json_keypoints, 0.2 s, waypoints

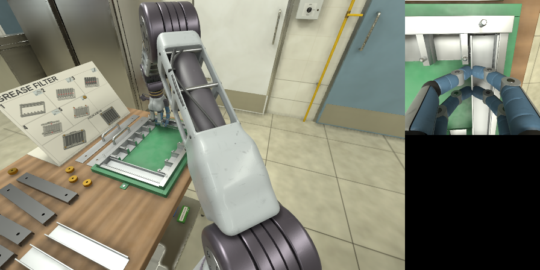R 919 -289 30, 1 -5 -100, 38 -93 5, 0, tips 19 -7 145, 18 6 145, -18 5 145, -18 -7 146. Base. Camera 277 126 535, 53 -58 -62, -74 -67 0
{"arm": {"points": [917.7, -282.6, 149.5, 915.3, -279.4, 29.1, 922.8, -297.9, 30.2], "thumb": [18.7, -6.8, 145.4], "index": [18.4, 5.8, 145.5], "middle": [-18.4, 5.5, 145.5], "ring": [-18.4, -7.2, 145.6]}, "base": [0.0, 0.0, 0.000]}

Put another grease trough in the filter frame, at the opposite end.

{"arm": {"points": [917.6, -282.5, 149.3, 915.3, -279.3, 29.0, 922.8, -297.8, 30.0], "thumb": [18.7, -7.4, 145.2], "index": [18.4, 6.6, 145.4], "middle": [-18.4, 6.3, 145.4], "ring": [-18.4, -7.9, 145.4]}, "base": [0.0, -0.1, 0.000]}
